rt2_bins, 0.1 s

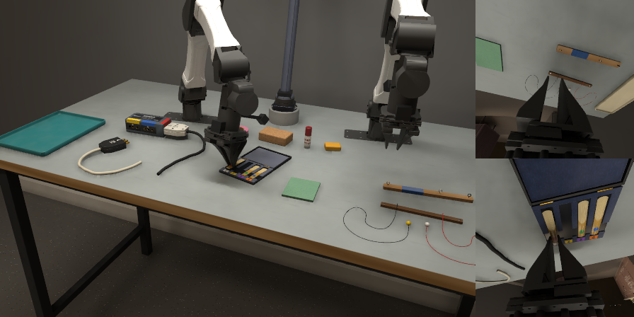R 379 -81 874, 24 -10 -96, 40 92 1, 11. L 398 299 977, 7 0 -100, 1 100 1, 22. Camera 1347 162 1391, -87 -20 -45, -23 97 1

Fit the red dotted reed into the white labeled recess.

0 128 128 127 128 128 126 225 128 128 128 128 128 128 182
